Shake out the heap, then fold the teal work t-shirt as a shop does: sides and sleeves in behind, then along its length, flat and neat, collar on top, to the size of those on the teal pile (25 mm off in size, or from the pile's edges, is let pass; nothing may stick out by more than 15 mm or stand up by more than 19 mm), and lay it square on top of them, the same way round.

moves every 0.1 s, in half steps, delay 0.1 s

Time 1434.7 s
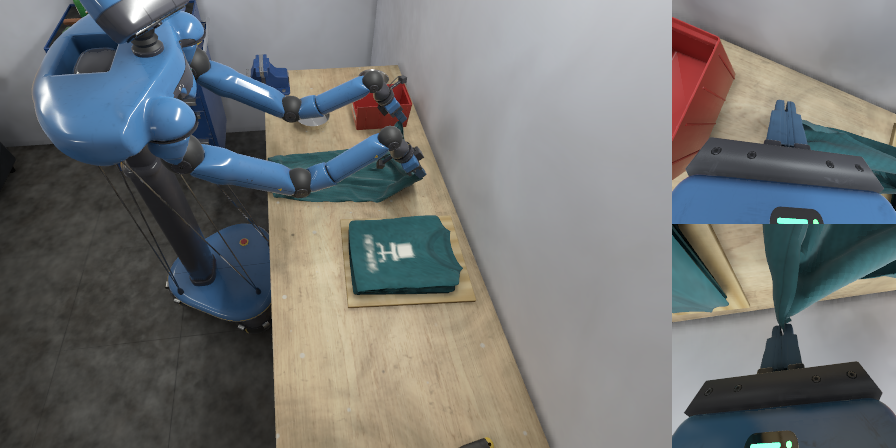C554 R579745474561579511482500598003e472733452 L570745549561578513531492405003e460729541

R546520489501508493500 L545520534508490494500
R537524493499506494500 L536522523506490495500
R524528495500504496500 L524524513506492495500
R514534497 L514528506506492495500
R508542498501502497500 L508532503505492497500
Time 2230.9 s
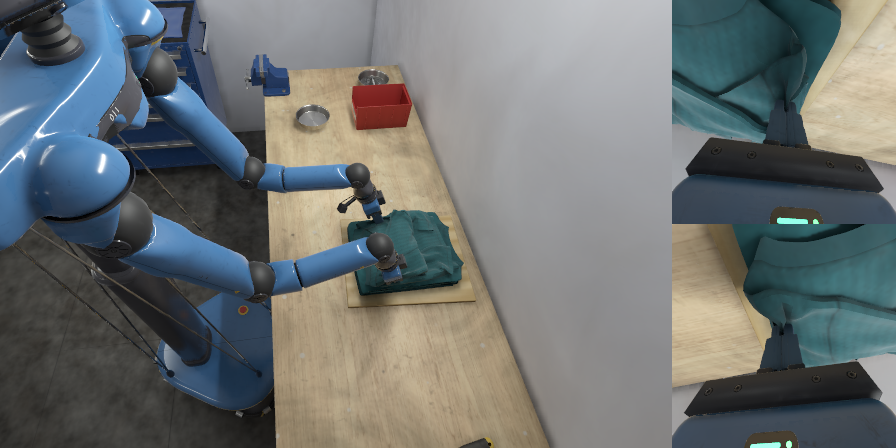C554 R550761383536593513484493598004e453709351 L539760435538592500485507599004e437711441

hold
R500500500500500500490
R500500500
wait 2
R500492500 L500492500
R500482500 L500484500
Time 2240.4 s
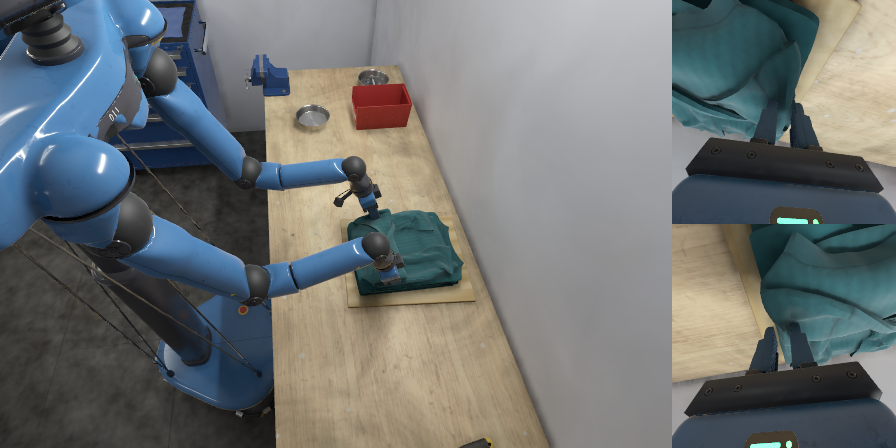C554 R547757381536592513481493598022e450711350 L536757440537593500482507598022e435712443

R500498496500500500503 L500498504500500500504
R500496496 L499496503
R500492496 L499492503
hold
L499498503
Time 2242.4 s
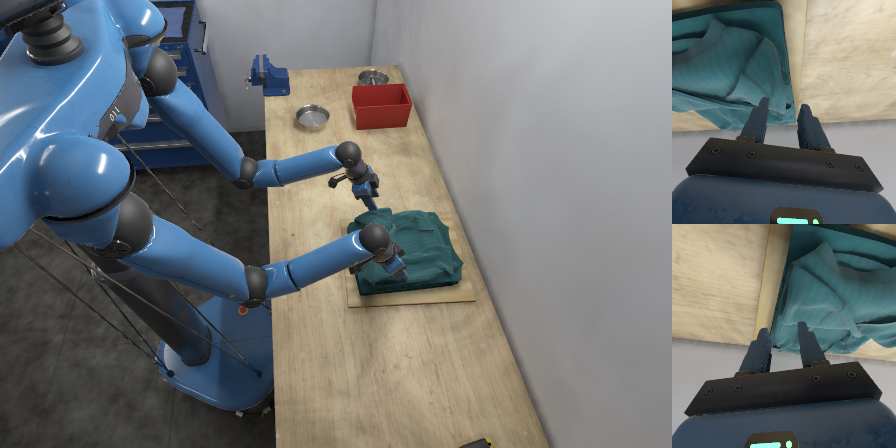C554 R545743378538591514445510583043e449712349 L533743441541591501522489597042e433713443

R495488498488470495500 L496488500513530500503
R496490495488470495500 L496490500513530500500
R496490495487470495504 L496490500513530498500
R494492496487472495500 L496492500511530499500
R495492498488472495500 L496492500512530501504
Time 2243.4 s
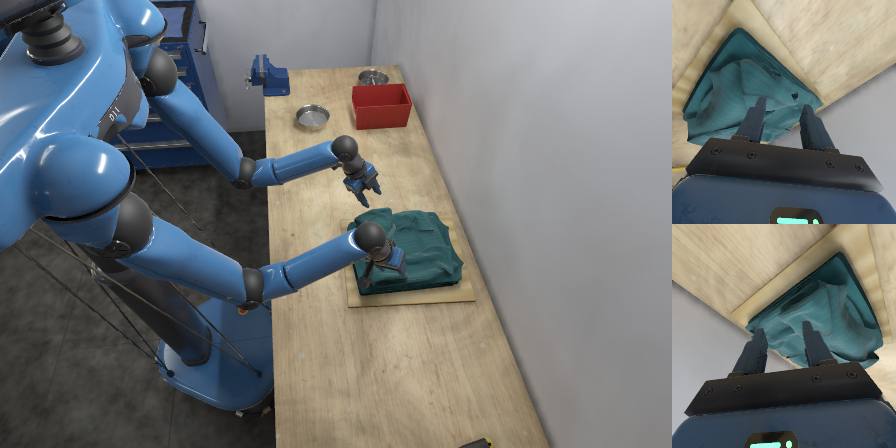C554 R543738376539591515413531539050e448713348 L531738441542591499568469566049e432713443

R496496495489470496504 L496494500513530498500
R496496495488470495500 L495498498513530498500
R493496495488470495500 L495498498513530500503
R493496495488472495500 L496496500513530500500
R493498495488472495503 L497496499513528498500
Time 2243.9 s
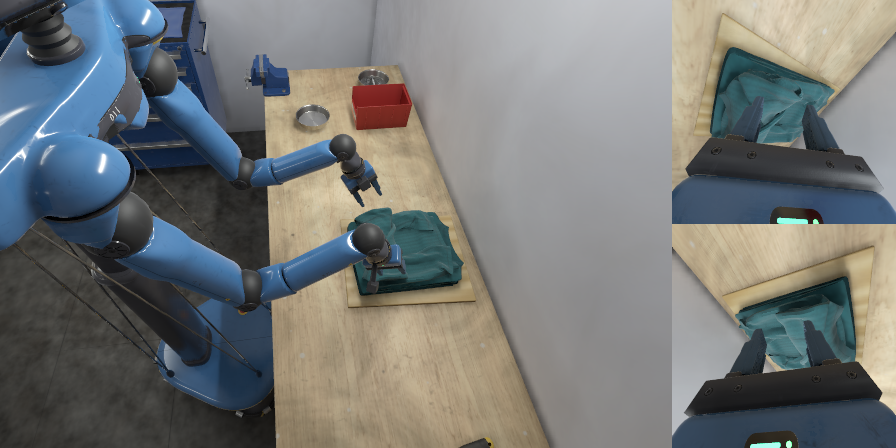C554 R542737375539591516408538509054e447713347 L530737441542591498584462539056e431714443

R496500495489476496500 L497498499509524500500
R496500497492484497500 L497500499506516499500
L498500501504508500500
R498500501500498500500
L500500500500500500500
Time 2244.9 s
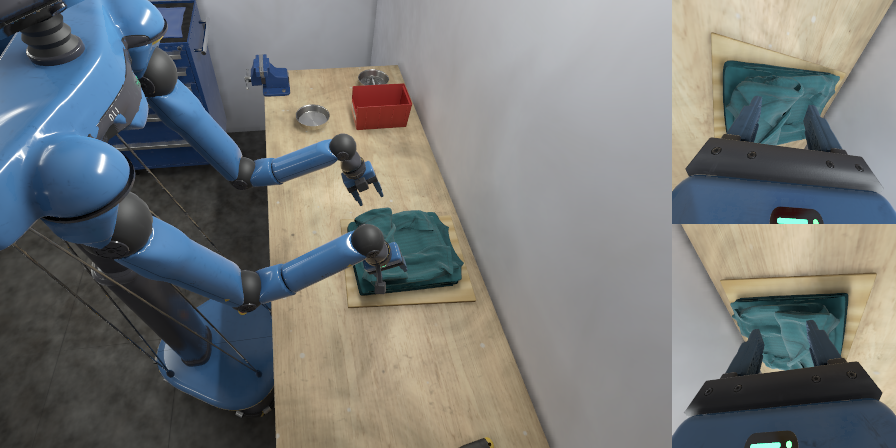C554 R543737375540590517410542489067e447713347 L531737441543590498589458519067e431714443

R556498519501502488508 L560498500503498488508
R562498521500502487500 L564498500503500488500
R562498521500502487503 L563498501504500489504
R557500521499500489500 L562500499504498489500
R556504519500500491504 L562504499502498490503
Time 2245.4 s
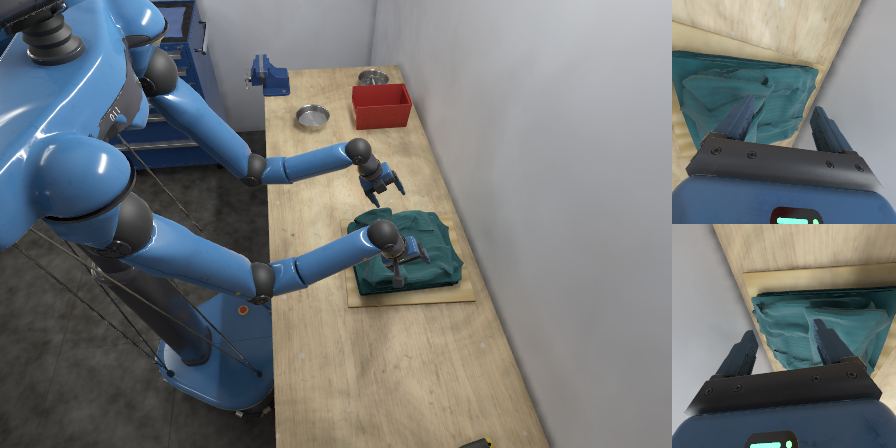C554 R560737381550585516415552490079e456708351 L550737441553585502583448519079e441708442

R558510518500500491500 L560510500503500492500
R555516518498500492500 L556514501504500494500
R545514514499500494500 L547514501504500494500
R532510511500502496500 L533512499502500495500
R516506506 L515506499
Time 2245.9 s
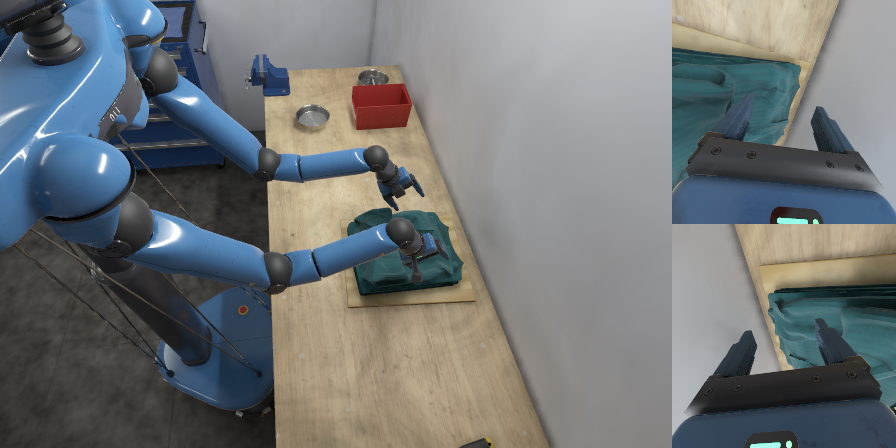C554 R572740385555582515418556490083e463702354 L563740441557582504580443518082e449702442

R503500501499500498503 L504500498499500498503
hold
hold
L498498501
R500500500500500500503
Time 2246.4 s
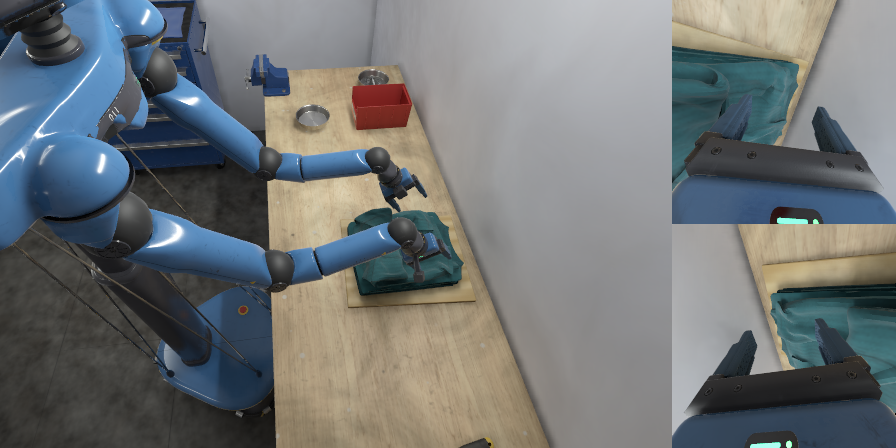C554 R573740385555582515418557490085e465701354 L564740441558581503580442518085e451701442

hold
L500500500
hold
hold
hold
hold
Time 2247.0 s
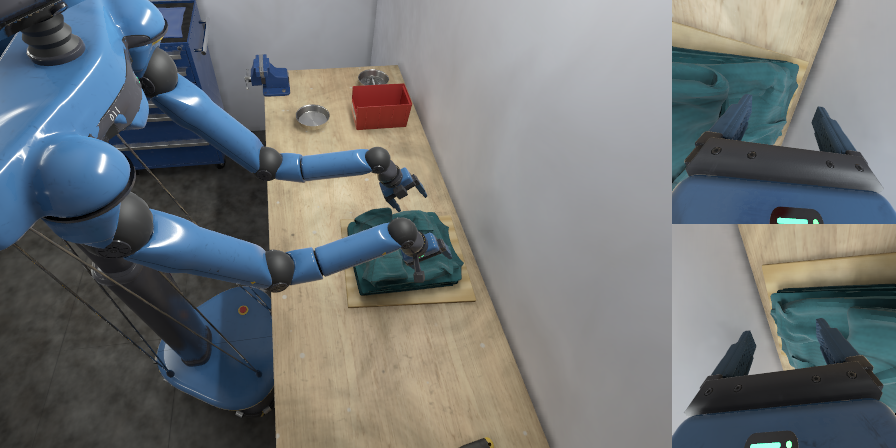C554 R574740385555582515418557490086e465701354 L564741441558581503580443518085e451701442

Re500506500 L500498500e502506499
R500498500e502514499 Le502512499
Re503518501 Le504518498
Re503522501 Le504520500
Re504526500 Le506524499
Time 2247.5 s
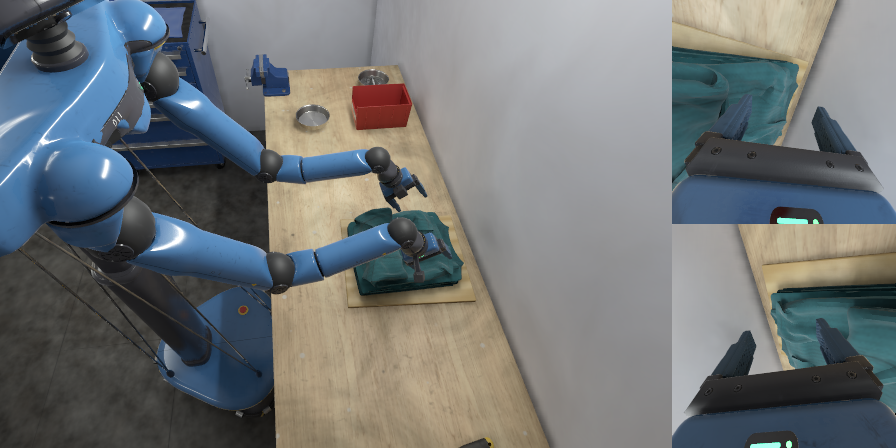C554 R574740385555582515418557490086e465703354 L564740441558582503580443518085e451704442

Re505528502 Le506528499
Re507530501 Le506530499
Re507532501 L500498500e508530498
R500498500e508532503 Le511532499
Re510532502 Le511532499
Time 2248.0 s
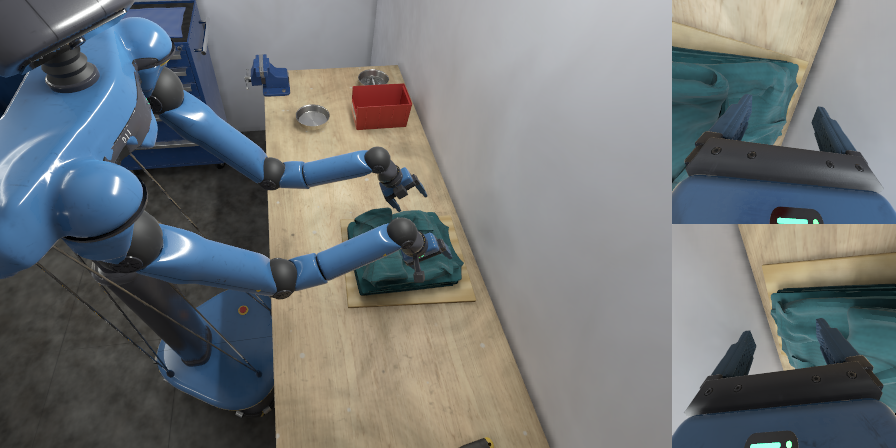C554 R574740385556582515418557490086e466711355 L564740441558582503580443518085e452712442

Re510532502 Le511532499
Re510532502 Le511530499
Re510530502 Le513530498
Re511530504 Le513528498
Re511530504 Le513528498
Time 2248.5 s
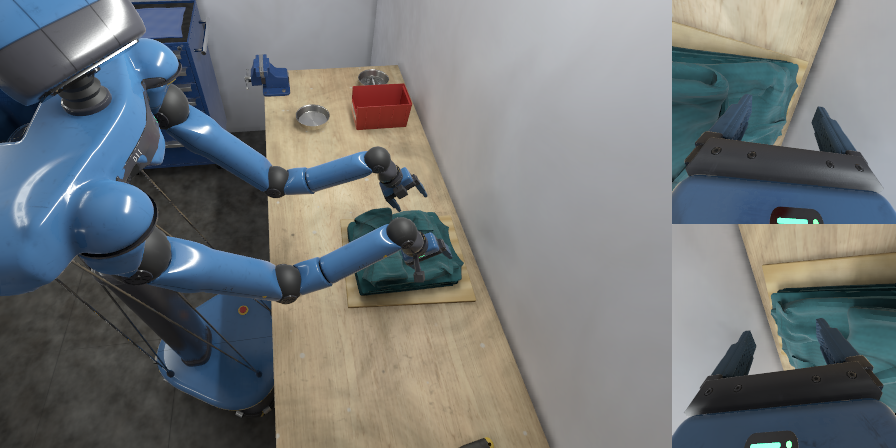C554 R574740385556582515419557490086e469720355 L564740441558581503580443518085e455721442

Re511528504 Le513526498
R500500500e510524502 L500500500e511522499
Re508520503 Le509518500
Re507516501 Le508516498
hold
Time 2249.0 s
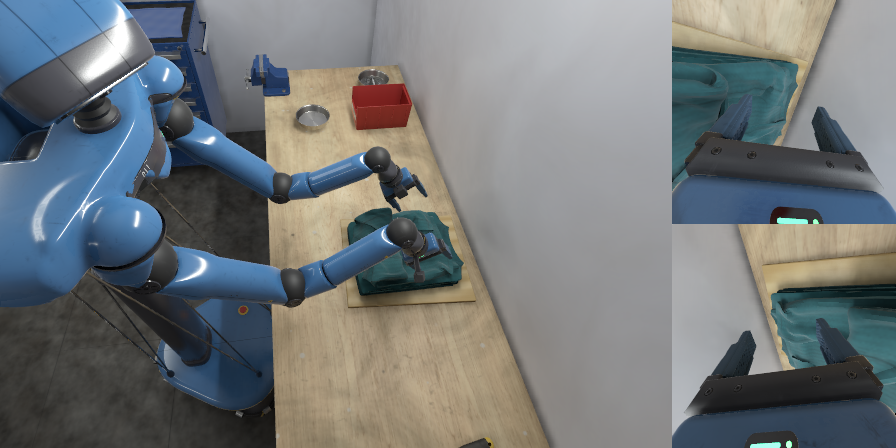C554 R574740385556582515419557490086e472728356 L564740441558582503580443518085e459728442

Re503508501 Le504508498
R498502501
L497502499
R500500500
hold
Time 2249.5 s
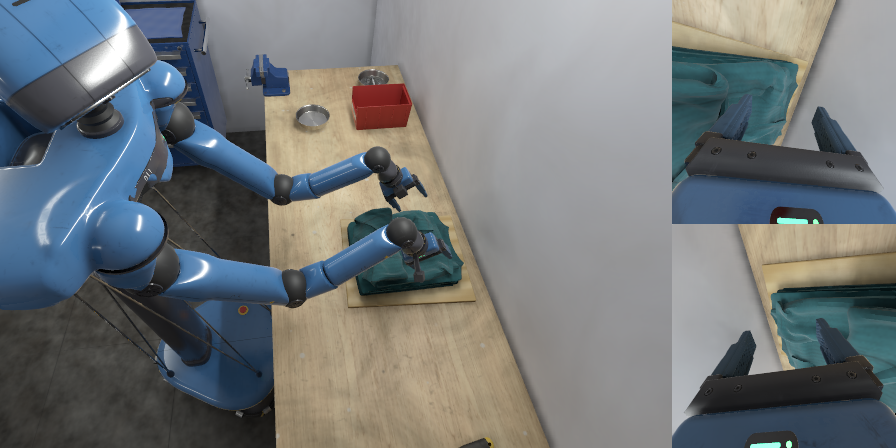C554 R574740386556582515418557490086e473729357 L564740441558581503580443518085e459729442

L500500500
hold
R499502498500500500490 L501504502503500501484
R498506496 L500516504507500501500
R497508495502500499480 L500526504510500502469
R496510493 L500530504510500502500
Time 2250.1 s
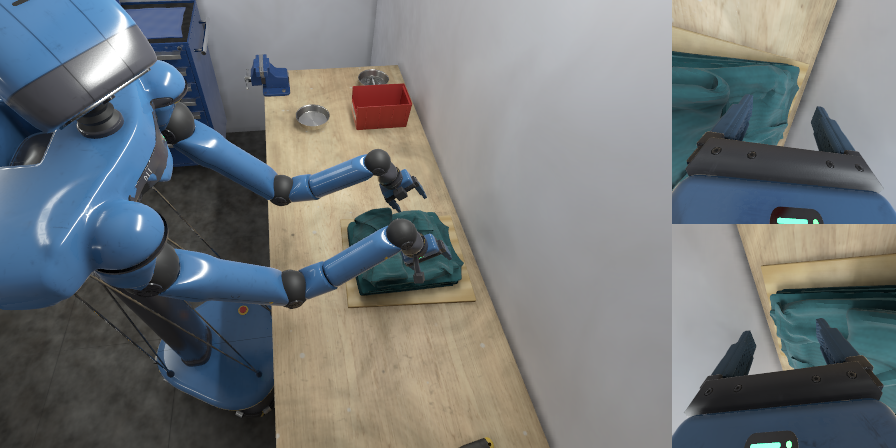C554 R573741385555582515418557490086e472729356 L564743442557582506580443516076e459730441

R498510492500500500471 L502530504510500502470
R499510494 L501530506512500501500
R497510495500500500461 L501530506512500501483
R497510495 L500530504510500502500
R497510495500500500473 L499530503508500503491
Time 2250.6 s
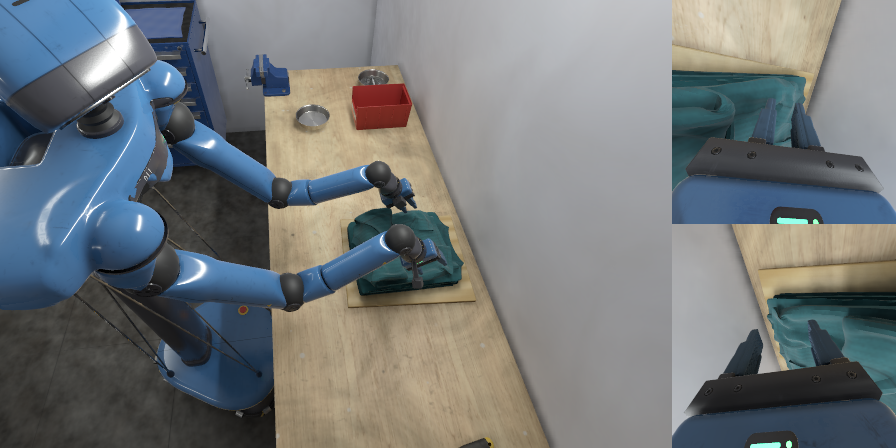C554 R573744383556582515419557491057e471731355 L565751443556582514581443510024e457731440

R496510497 L500528500
R496510497500500500491 L500526500502500499493
R497510499 L500524500
R497510499500500500491 L499526498500500500493
R497512499 L497526499
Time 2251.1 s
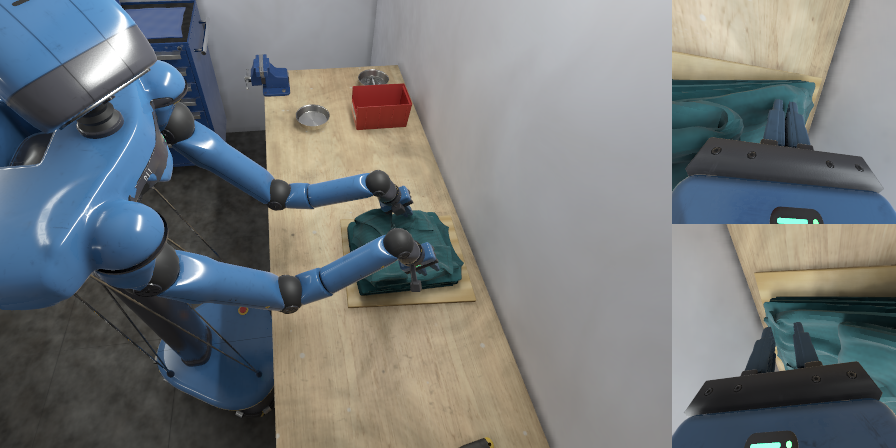C554 R572747382556582515419557491021e470732354 L565759443555582517582443508001e456733439

R497510499500500500495 L500522496
R497508499 L501512488
R497506499500500500496 L502504481
R497506499 L504500480
R500504500 L506500479
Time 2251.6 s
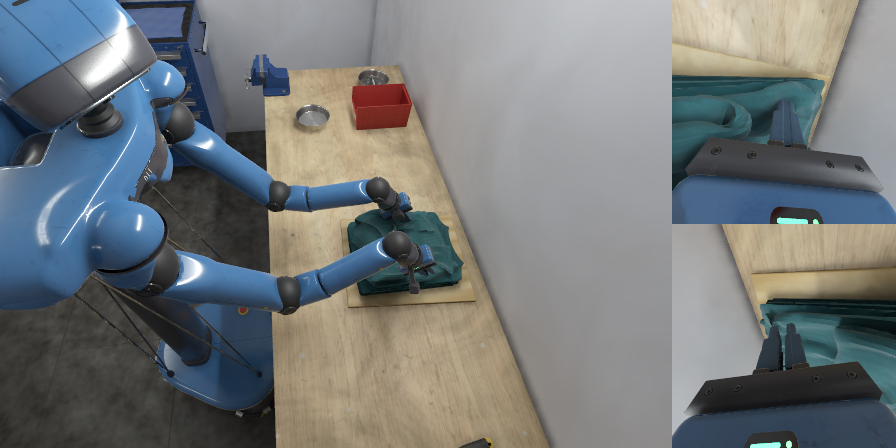C554 R572750382555582515418557490010e468733354 L565763440555582517582443508000e455733438

R500504500 L503500479
L503502479
R498502501 L504500480
R498502501500500500497 L503500479
R498504501 L503500479
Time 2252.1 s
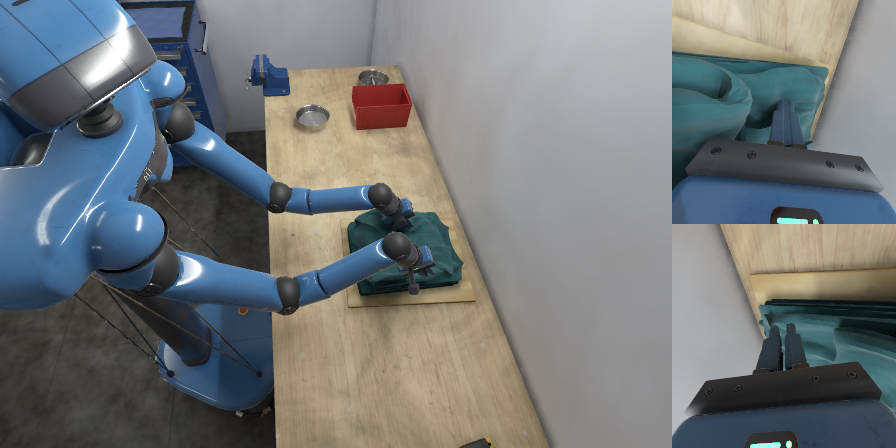C554 R572751382556582515418557491010e468734354 L566763435555582517582443508000e456732436

R499504498 L503500479
R499504498 L504498480
R500504500500500500495 L503500479
L503500479
R498502501 L504500480
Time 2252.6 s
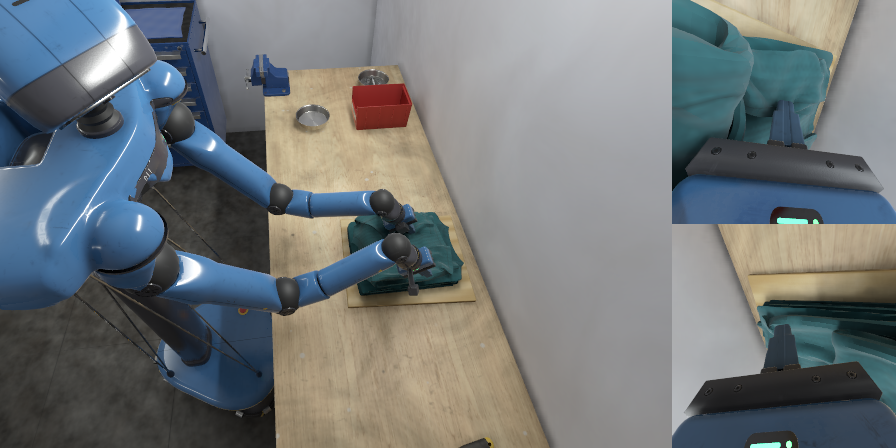C554 R572752382555582515418557490000e468734354 L567764428555582517582443508000e458730432

R498502501 L504500480
R498504501 L502494481
R498504501 L502480490
R498504501 L501470497
R496504502 L500468500
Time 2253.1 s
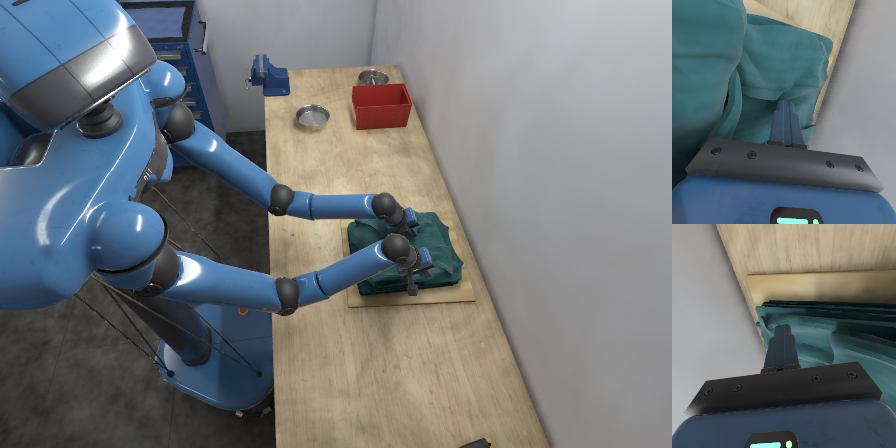C554 R571753382555582515418557490000e467735354 L568760424555582517582443508000e459728430

R496504502 L498472501
R498502501
hold
L500500500
hold
R499502503499500498500 L500494509497498499510
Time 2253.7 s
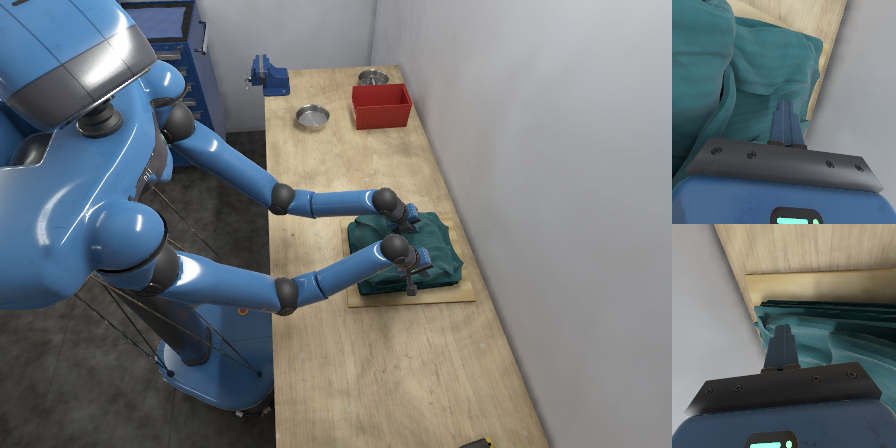C554 R571754383555582515418557490000e467735354 L568757425555582517582443508000e460727430

R497504508493500499500 L495484531492498497500
R494506514488500497500 L491476549489500496519
R494506519488500497500 L490472558488500497500
R494508519486500498500 L492472557485500496528
R496508515486500498500 L493472554487500495500
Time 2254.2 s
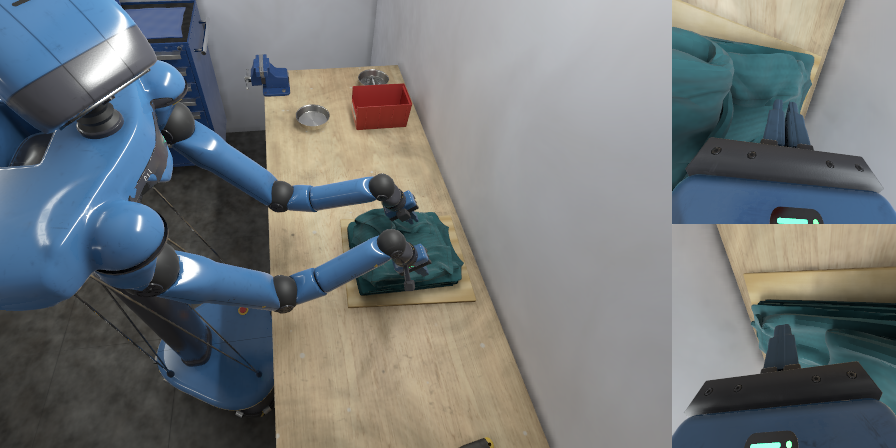C554 R570756386557582508419557486000e465735357 L567751435557581510580442514022e458730438

R495512513488500497500 L492474548489500496514
R497518508 L494476538
R498524505 L495476531498500501515
R498526505 L493476528
R498522510 L494480523500500500510
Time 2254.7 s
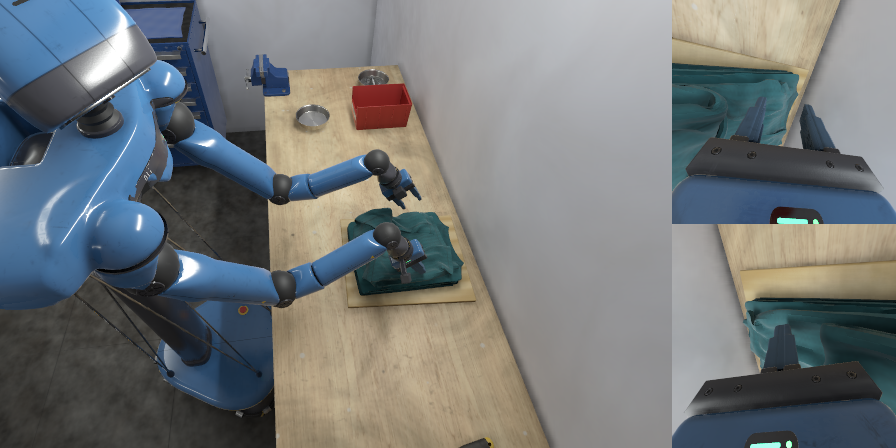C554 R569760388558581502420557481000e464736359 L565745446559581504579441518056e458731444

R499510516 L496488515
R499504521 L500492509500500500509
R498500523 L500492504
R498500523 L500494504
R498500523 L499496503
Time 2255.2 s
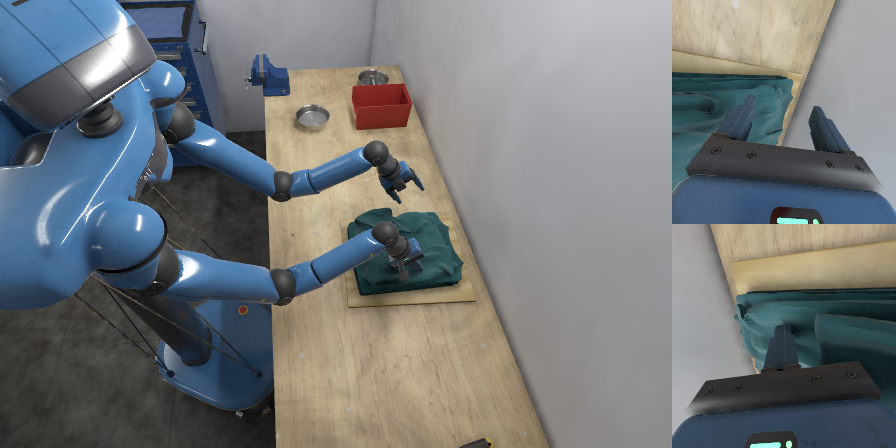C554 R569763393558581503420557482000e464735361 L564742450559581504579442518075e458730446

R498500523 L498498501500500500503
R496500524
R496500524 L499500503
R498498523
R498498523
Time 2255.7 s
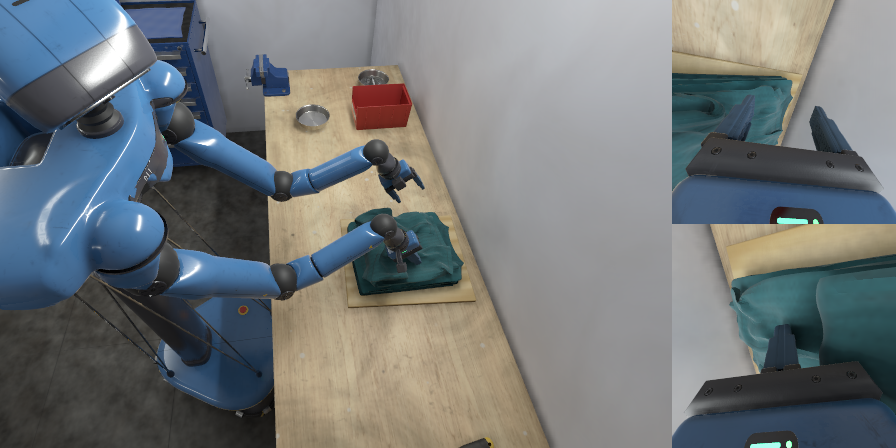C554 R569764400558581503420557481000e464734364 L564741451559581504579442518078e459730446

R498500523
R498500523 L499498503500500500504
R499500525
R499500525 L501498502500500500505
R496498524
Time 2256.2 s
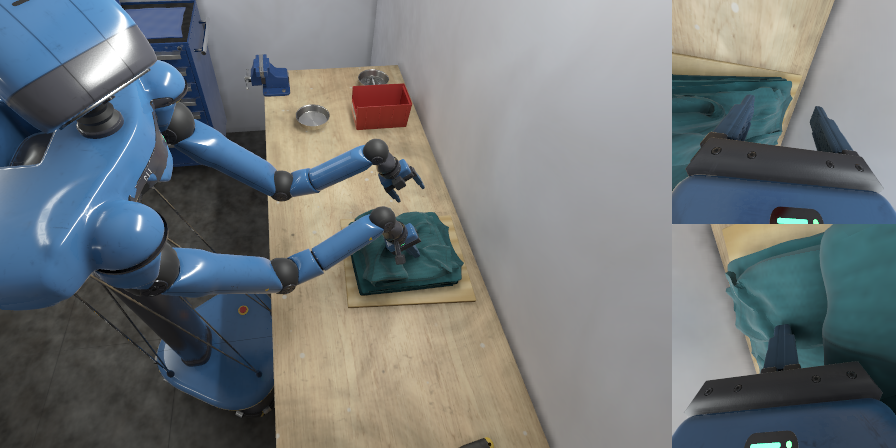C554 R568764407558581503420557482000e465731369 L564741451559581504579442518083e459730446

R498498523 L498500501
R498500523 L498500501
R499494521
R500478509 L501498502
R502462499
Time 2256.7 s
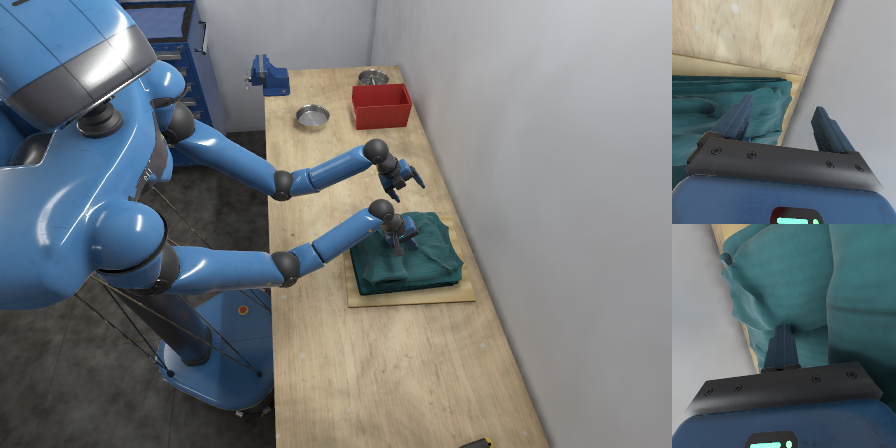C554 R568763413558581503420557481000e466729371 L564741451559581504579442518083e459730446

R502458495 L498498501
R500466496 L497498499
R501480497
R500494500
hold
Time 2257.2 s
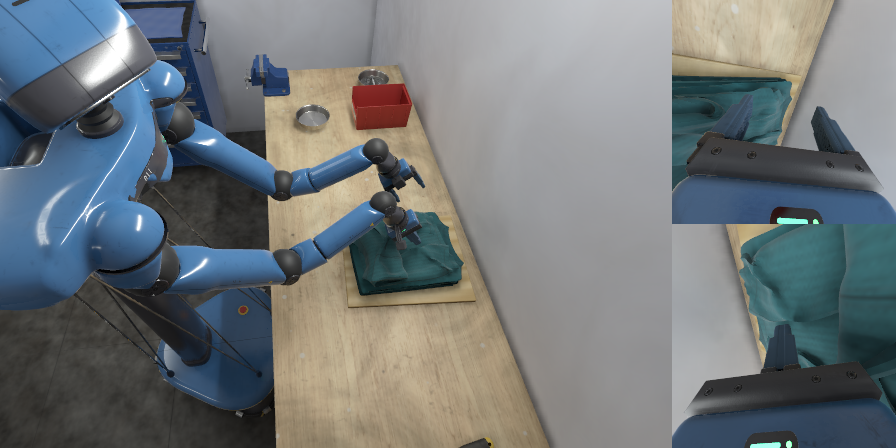C554 R568755412558581503420557481000e467727372 L564741452559581504579442518083e459730446

hold
L500498500
R501496497503500501510
R506488490504500500509
R513480480507500501523
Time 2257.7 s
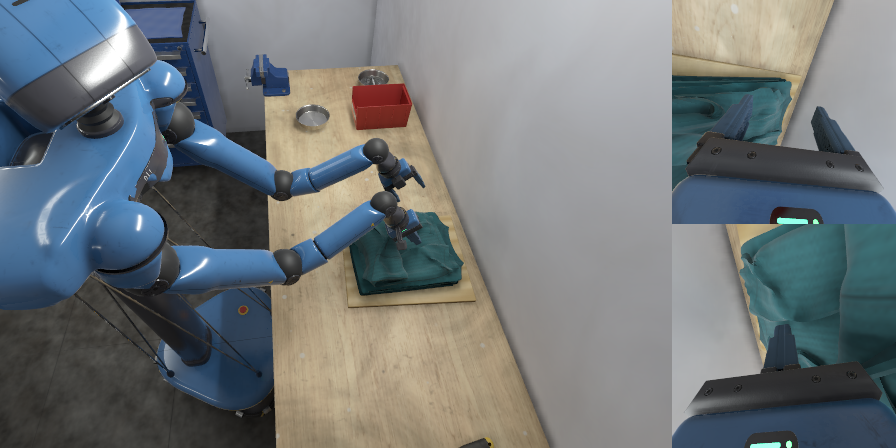C554 R569754412558582504420557482000e467727372 L564741452559581504579442518083e459730446

R516474470512500503500
R519470462515500504538
R516472459515498504500
R514476455514498502540
R512480452508500498540
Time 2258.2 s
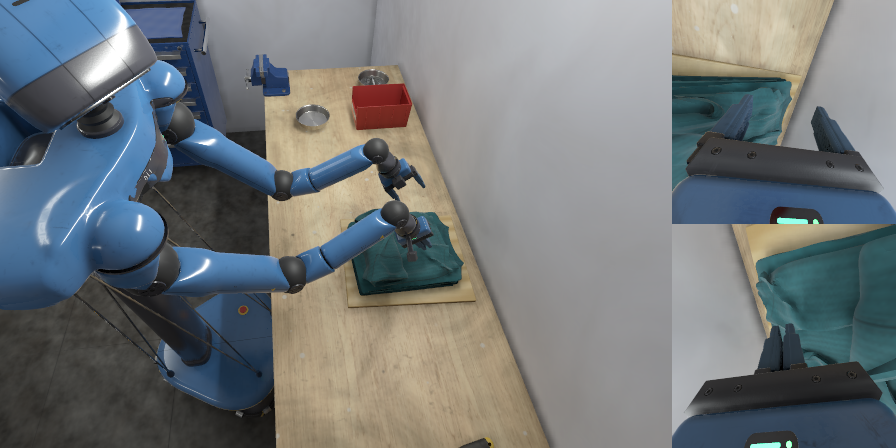C554 R573747402556582514419557489011e471727366 L564741452559581504579442518083e459730446

R511482450501502497540
R510484448501502497540
R509486451501500497537
R507492459501500497500
R502496472
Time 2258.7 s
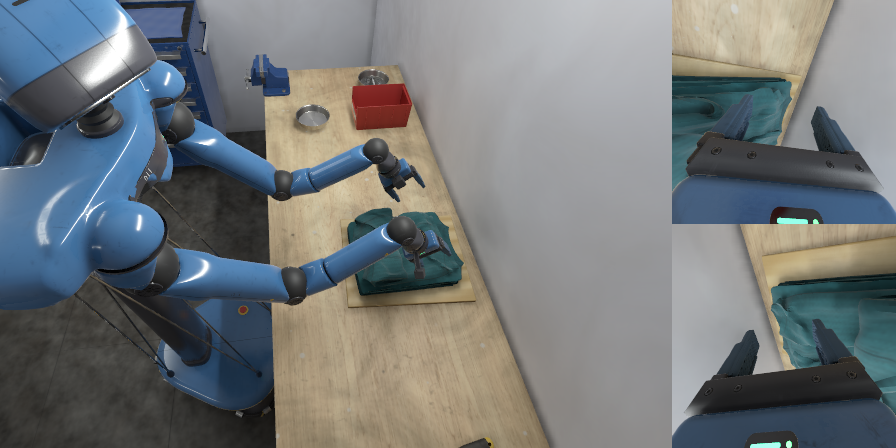C554 R576743388558580516420560491084e472729357 L564741452559581504579442518083e459730446

R500498487
hold
hold
R499510512499500498484 L505512487501500497485
R500522522499500498468 L509524473501500497469
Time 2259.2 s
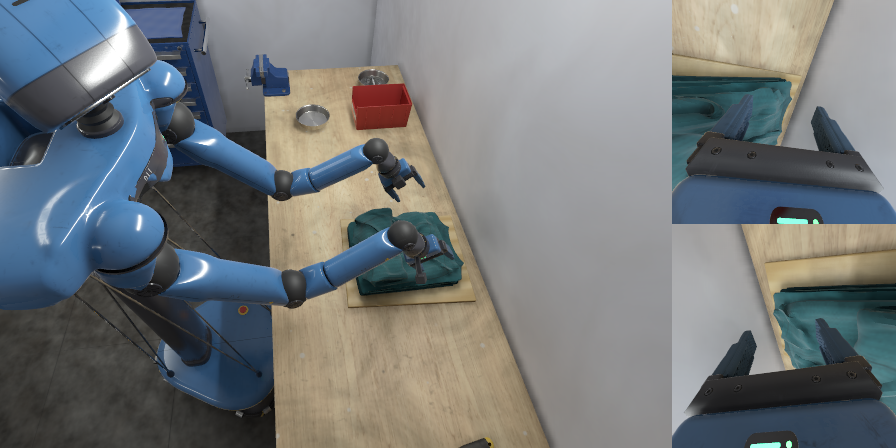C554 R576743387558580516421560491084e472729356 L564741451559581504579441518083e459730446

R498526528 L511530468501500497500
R498524528499500498460 L512530470501500497460
R498524528499500498465 L512530470501500497469
R498524528501500497463 L512528470499500498467
R499524525 L510526471499500498500
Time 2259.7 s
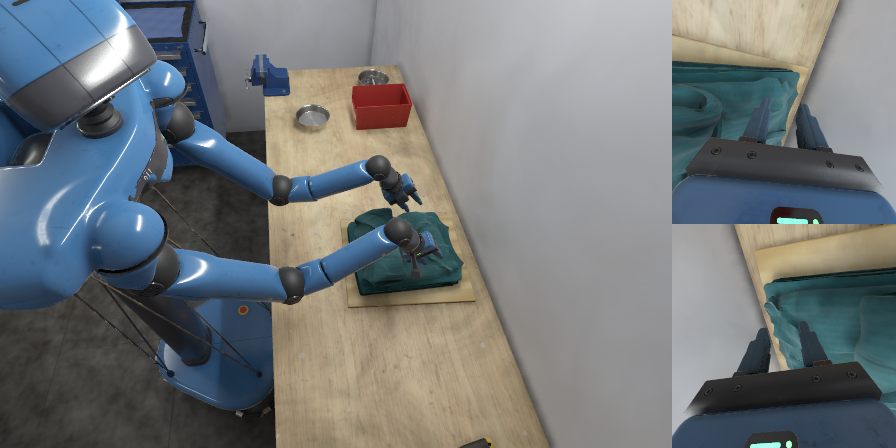C554 R576750394559579515421561490034e470730359 L568750443561579505578439517031e457731442

R498524523499500498486 L511526472501500497489
R497524517 L506528481501500497500
R500526509502500499495 L503526492501500497496
R500526504502500499500 L501524497
R500524504499500498494 L501524497499500498494
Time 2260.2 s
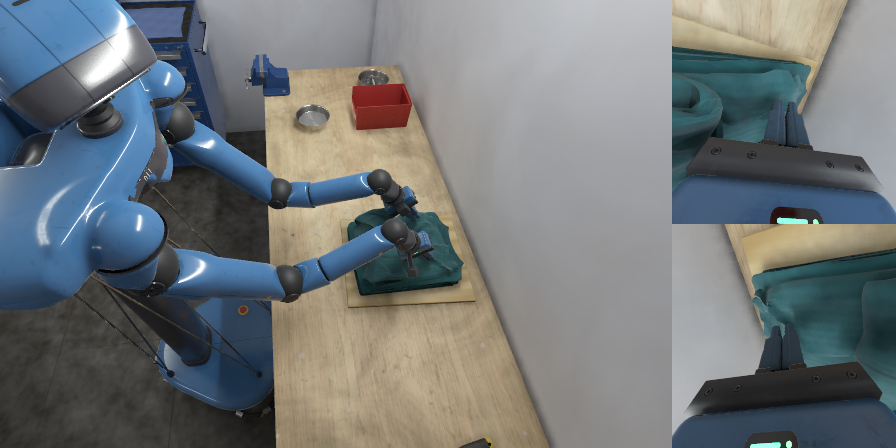C554 R576757399560578516422562491006e469731361 L570757438562578505576438517007e457732440

R500524504499500498500 L501524497499500498500
R502522504 L503522496
R509514505501500497500 L508516498501500497500
R515506504 L515506499
R518502505501500497500 L518502500501500497500
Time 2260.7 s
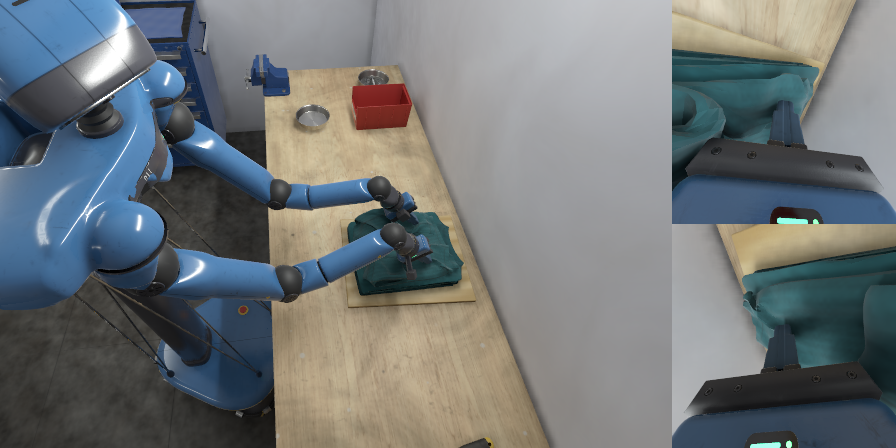C554 R577763400562577516423563491000e468732361 L572763437564577505575436517000e456733440

R520502504501500497500 L519500502
R522502505501500497500 L520500504501500497500
R525498506500500496500 L521500503
R525500506500502496500 L523500502500500496500
R525500506 L523498502
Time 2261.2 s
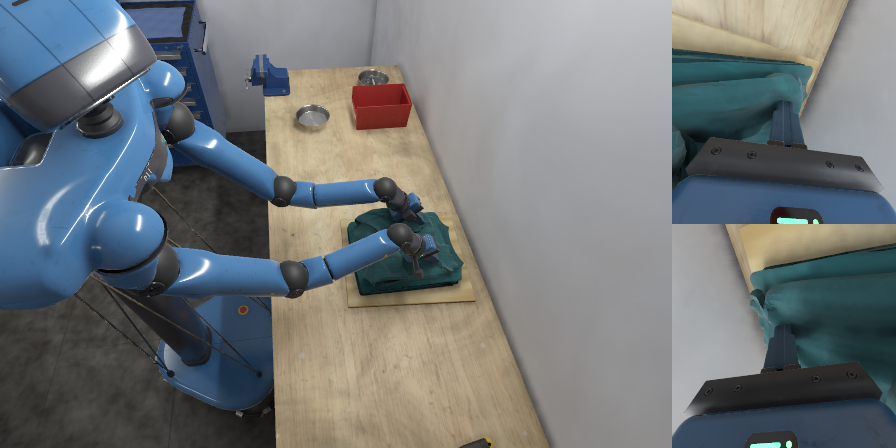C554 R584763401564575516425565491000e472727363 L577763438565576506574435517000e459729440

R525500506501500497500 L521500503
R527498505502500495500 L522498505501500497500
R527500505500500496500 L521500503500500496500
R527500505500500496500 L523500502500498496500
R526498507 L522502505501498497500
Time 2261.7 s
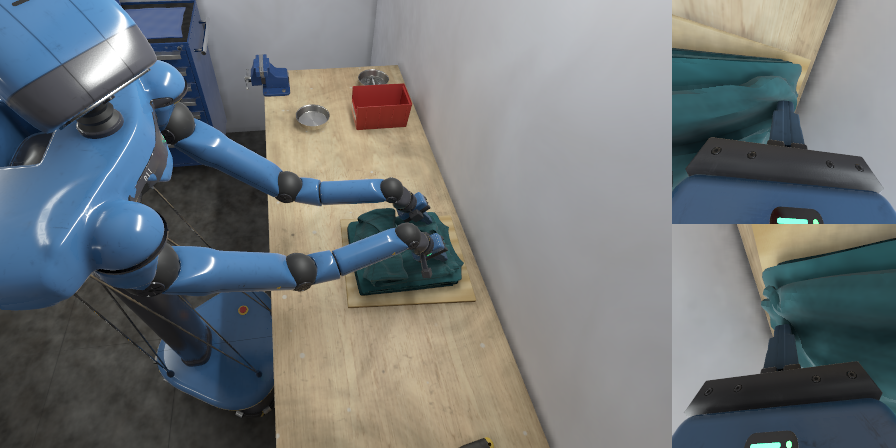C554 R592764403567573516428568492000e478719365 L584763439568573507572432517000e465723440

R526500507501500497500 L523500502501500497500
R528498507502500495500 L523500502500500496500
R524496504 L521496503
R512480501 L511480504
R502462499499500498500 L502462504
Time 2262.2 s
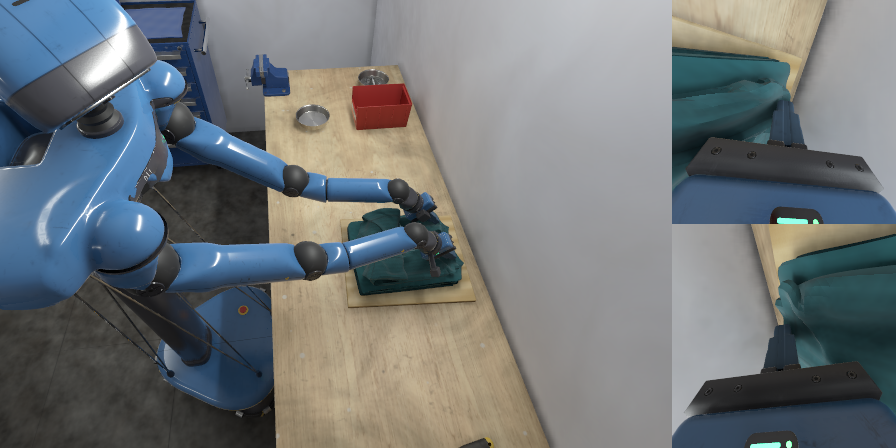C554 R598763405569571517429570493000e484709366 L590763439569572507570431517000e469717440

R499456498 L499454503
R497458499 L498456501
R499474498 L498474501
R500492500
hold
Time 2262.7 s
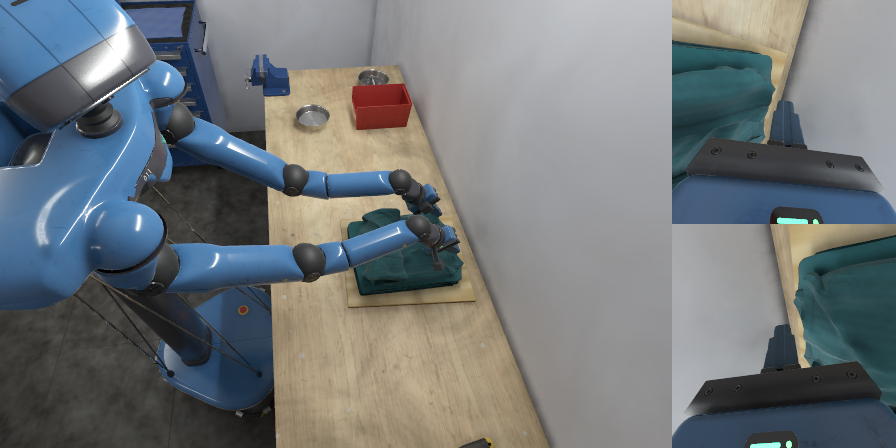C554 R598754404569570516430571493000e483711366 L589754440569572507570431517000e469717440

hold
R490494494501500502510 L491492500501500502510
R479486484500500504525 L478486500499500503525
R465482475499500507500 L464482500498502505500
R458478469499500507536 L456478501499502507540
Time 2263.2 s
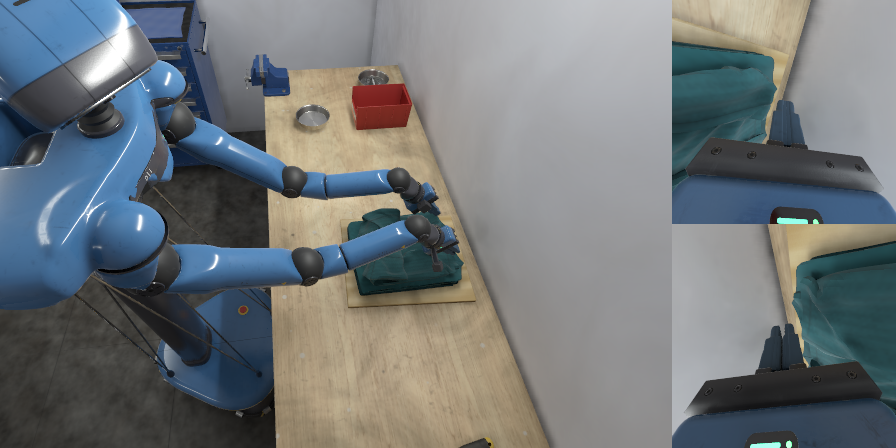C554 R594752401567573516428569492020e480717364 L585752440568573506572432517013e467720440

R455476466500498509500 L453474503500500509529
R457476466498498510524 L453476503500500509532
R457476466498500510500 L454476502499500507500
R455476466498500510520 L454478502497500508520
R455476466498500510500 L454476502498502510500
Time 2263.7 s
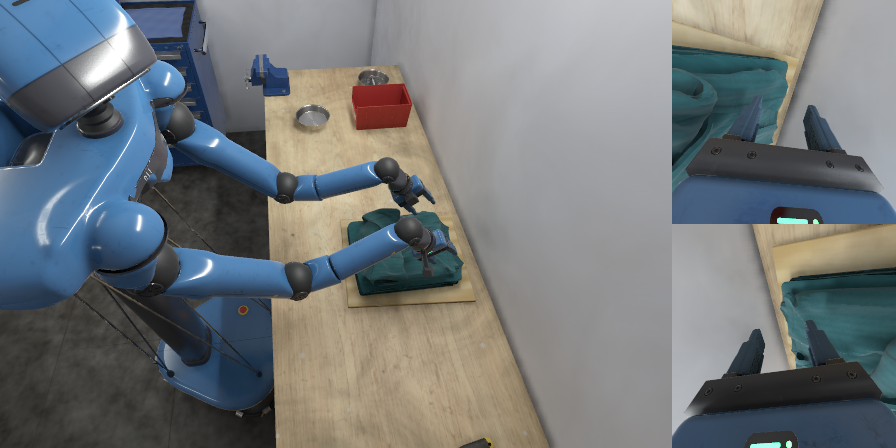C554 R583746393561577516423563491065e475725360 L574745441563577505576437518066e462726441

R457478467498500510512 L454476502500502509511
R465482475500500509500 L463480502499500507500
R475486481499500507500 L474488502
R488492488 L488494499499500503500
L497498499
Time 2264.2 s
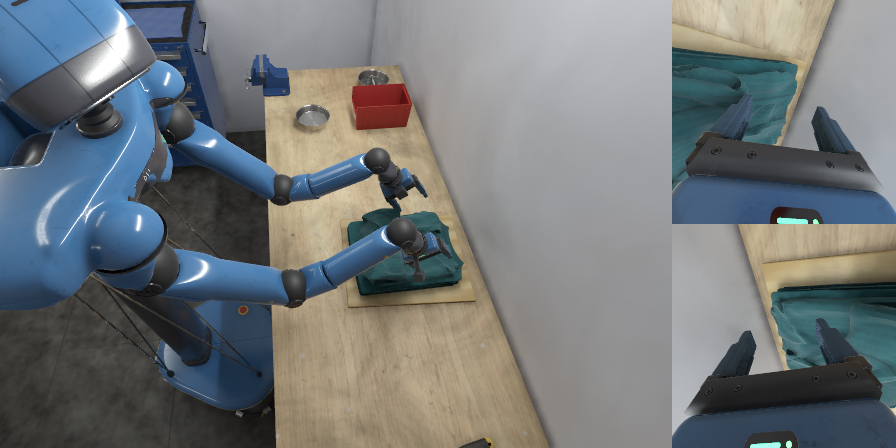C554 R573740386556582515419557490085e473729357 L564741441558581504580442518085e459730442

hold
hold
R484496494 L482494500501500502500
R466490490501500502500 L464488500
R446486484 L444486499499500503500
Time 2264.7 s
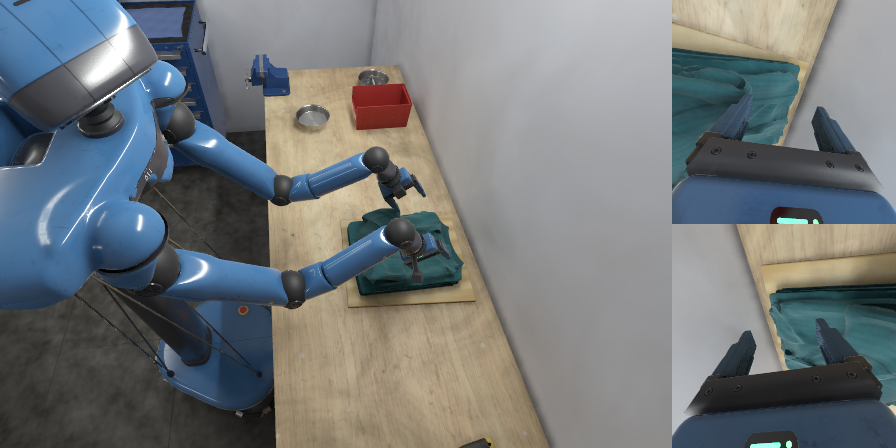C554 R571740385555582515418557490085e472730356 L562740441557582504580443518085e459730441

R432484480502500504500 L429486497497500504500
R427490478 L424490495497500504500
R428494480502498504500 L423494493498502505500
R427502482501498506500 L423500493498502505500
R425506483499500507500 L425504492498500505500
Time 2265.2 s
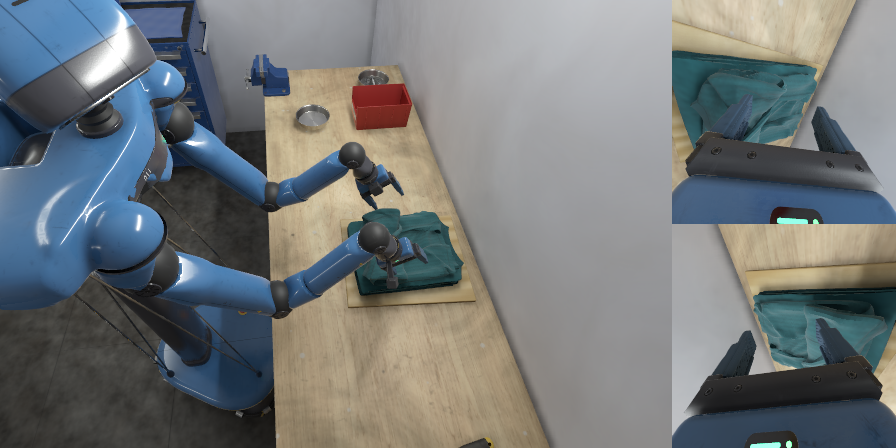C554 R553737380553583517417555491085e463738353 L542737440555584502582446518085e450738441

R424510486499500507500 L425510492499500507500
R427512487498500505500 L427512491499500507500
R441512489498500505500 L440512491
R456510492 L456510492500500504500
R479508497 L478508495
